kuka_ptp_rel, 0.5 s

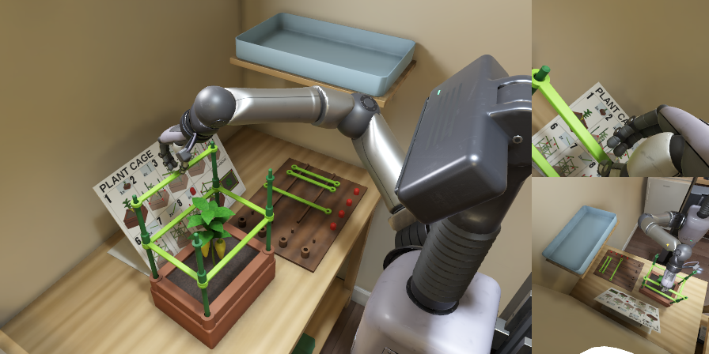R joints 120 34 84 89 -98 -80 57, 573 -66 1132, 5 -1 -100, 100 -3 5, 14, tips 13 26 104, 19 52 105, 5 52 106, -8 29 53. Torso joints 738. Base. Camera 87 392 1657, 39 -65 -65, -85 -52 1

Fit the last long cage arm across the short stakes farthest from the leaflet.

PTP_REL {A1 3.64, A2 7.64, A3 1.78, A4 3.04, A5 2.30, A6 -4.26, A7 -4.02}
GRIP(14.7)
SET_index({index_x 1.0, index_y 0.7, index_z 0.0})
SET_ring({ring_x 0.0, ring_y 1.6, ring_z 0.6})
